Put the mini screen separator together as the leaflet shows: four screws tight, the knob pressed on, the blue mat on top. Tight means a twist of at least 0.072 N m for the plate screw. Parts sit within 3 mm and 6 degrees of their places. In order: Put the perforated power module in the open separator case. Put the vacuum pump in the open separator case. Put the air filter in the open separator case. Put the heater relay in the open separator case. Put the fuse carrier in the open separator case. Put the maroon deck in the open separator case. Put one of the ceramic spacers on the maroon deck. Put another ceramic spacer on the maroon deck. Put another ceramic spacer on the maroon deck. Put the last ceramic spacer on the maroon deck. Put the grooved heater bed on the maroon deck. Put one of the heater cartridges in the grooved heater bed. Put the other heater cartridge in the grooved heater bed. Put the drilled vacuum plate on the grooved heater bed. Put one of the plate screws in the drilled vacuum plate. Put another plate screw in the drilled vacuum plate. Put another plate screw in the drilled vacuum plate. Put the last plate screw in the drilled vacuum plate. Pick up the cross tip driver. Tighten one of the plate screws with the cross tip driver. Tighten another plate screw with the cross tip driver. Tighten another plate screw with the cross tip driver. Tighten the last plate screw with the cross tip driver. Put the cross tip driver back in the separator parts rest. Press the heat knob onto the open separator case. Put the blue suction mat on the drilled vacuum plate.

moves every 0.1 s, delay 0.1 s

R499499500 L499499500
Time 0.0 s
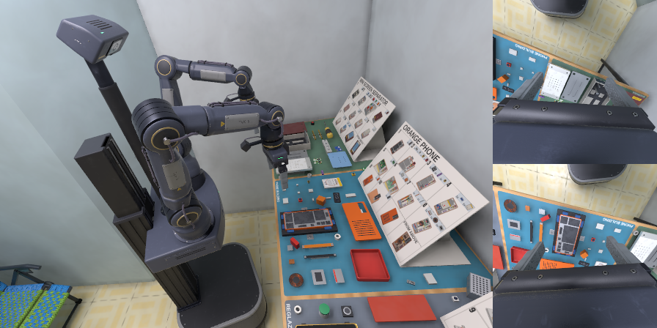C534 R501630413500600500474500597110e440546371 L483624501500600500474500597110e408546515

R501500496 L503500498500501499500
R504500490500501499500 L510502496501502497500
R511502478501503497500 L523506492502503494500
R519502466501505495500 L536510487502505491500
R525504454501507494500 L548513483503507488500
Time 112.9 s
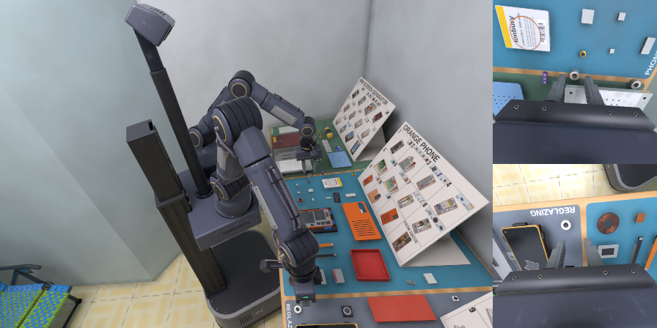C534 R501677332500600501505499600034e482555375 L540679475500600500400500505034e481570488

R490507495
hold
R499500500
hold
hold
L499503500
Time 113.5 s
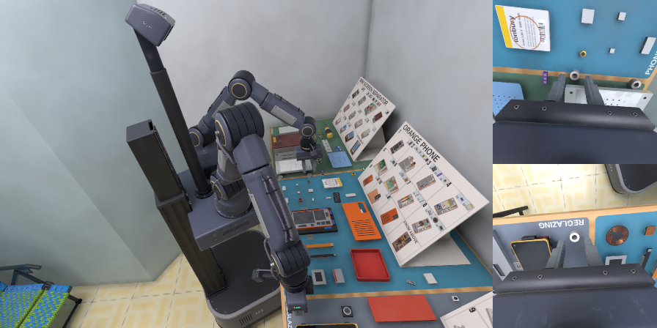C534 R499679331500600500505500600034e482556373 L540679475500600500400500505034e481570488

L499507500
L499514500
L499517500
L498516500
L499510500
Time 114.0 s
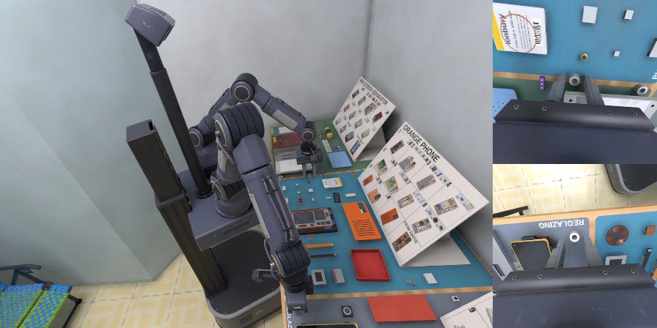C534 R499679331500600500505500600034e482556373 L540686475500600500400500505034e484573487

L499505500
hold
hold
L499499500500500499466
hold
hold
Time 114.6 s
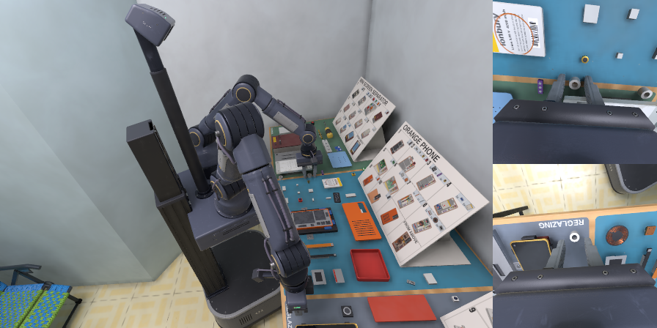C534 R499679331500600500505500600034e482556373 L540687474500600500400500505033e484574486

L499499501
hold
hold
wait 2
L499492500
L499483500
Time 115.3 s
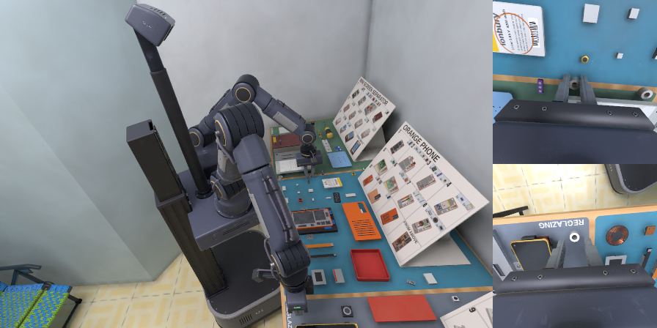C534 R499679331500600500505500600034e482556373 L540687475500600500400500505017e484573487

L499469501
L499459502500501501500
L500459508500504501500
L500469517500509500500
L502482533500518500500
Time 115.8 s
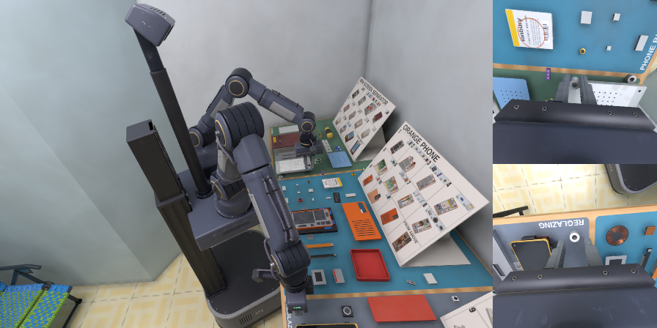C534 R499679331500600500505500600034e482556373 L540670476500600500400500509017e477565491

L504490547500526500500
L506494558499532500500
L506495562500534500500
L506496563500535500500
L506496561500535500500
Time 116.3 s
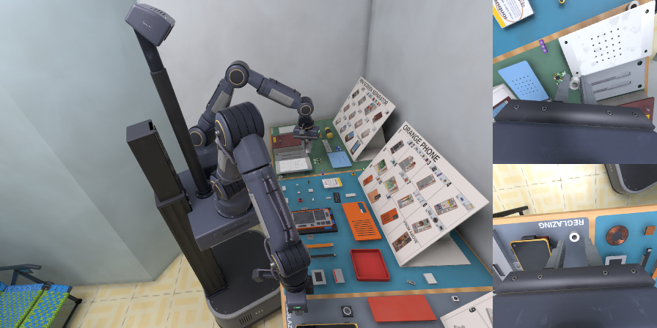C534 R499679331500600500505500600034e482556373 L543666502500600500417500556017e479564512

L506496563500536500500
L506496563501536500500
L506495562501535500500
L506495561500534500500
L506496557500532500500
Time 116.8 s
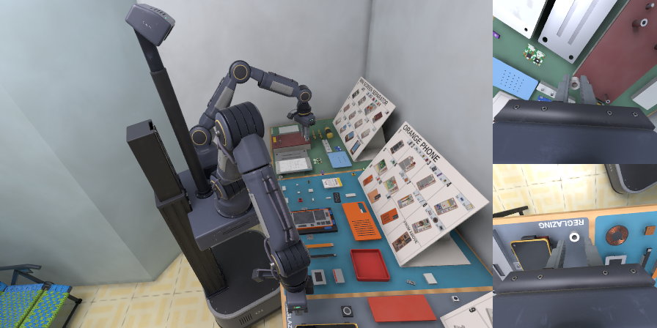C534 R499679331500600500505500600034e482556373 L548664534500600500466500594017e479569533

L505497552500529500500
L503498536500521500500
L501498523500513500500
L500498511500506499500
L500499503500502499500
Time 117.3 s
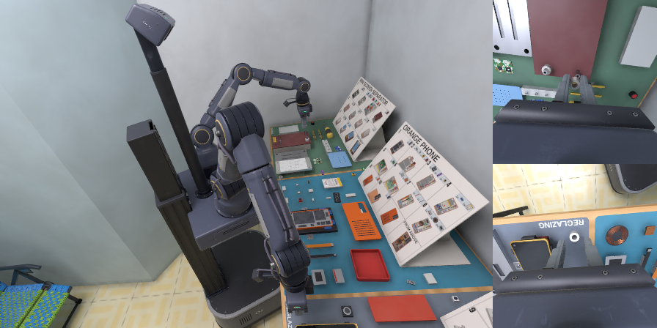C534 R499679331500600500505500600034e482556373 L550663554499600500505500600017e479574542

hold
hold
L499502500
L498505500
L498510501
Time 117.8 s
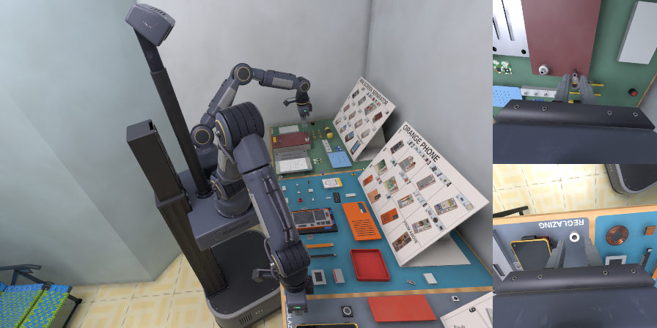C534 R499679331500600500505500600034e482556373 L551663554500600500505500600017e479575542

L499513501
L499512501
L499508500
L498503500
hold
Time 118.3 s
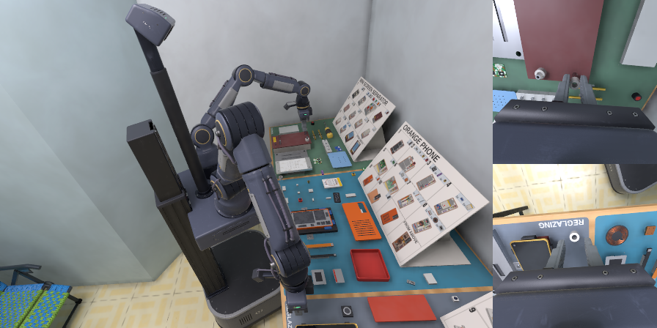C534 R499679331500600500505500600034e482556373 L551669555500600500505500600017e481576543

hold
hold
L500500500
L500502500
L499504501
L498505501
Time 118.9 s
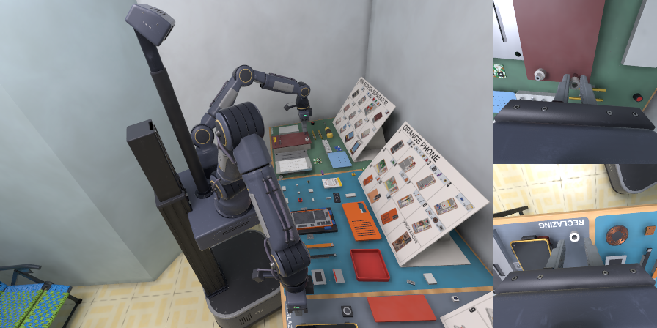C534 R499679331500600500505500600034e482556373 L551669554500600500505500600017e481577543

L499499501
hold
hold
L498500500
hold
hold
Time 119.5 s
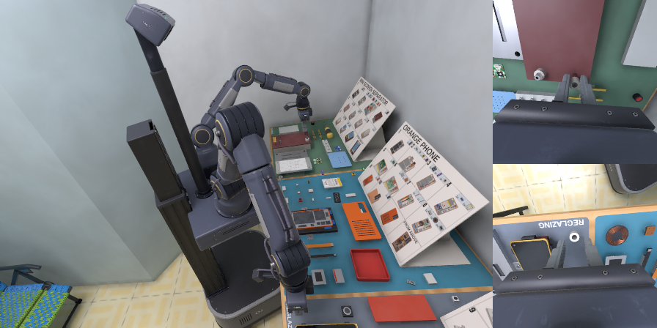C534 R499679331500600500505500600034e482556373 L551669554500600500505500600017e481577543

hold
L498500500
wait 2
L499500501
L499502501
L500504500
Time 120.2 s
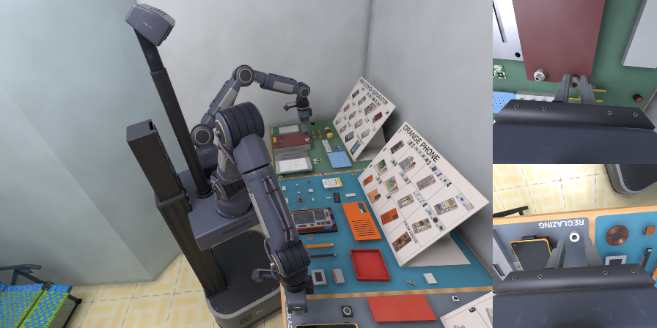C534 R499679331500600500505500600034e482556373 L550670554500600500505500600017e481577543

L500505500
L499505500
L499505500
L499505500
L499505501
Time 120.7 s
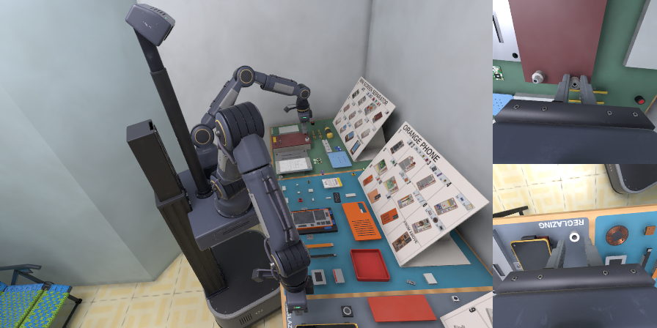C534 R499679331500600500505500600034e482556373 L551673554500600500505500600017e482578543

L499505500
L499505500
L499505501
hold
hold
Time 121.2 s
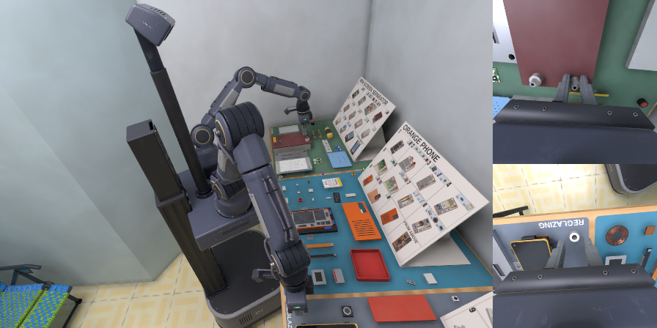C534 R499679331500600500505500600034e482556373 L551675554500600500505500600017e483579543

L499500500500500500510
L499500500500500500508
hold
hold
hold
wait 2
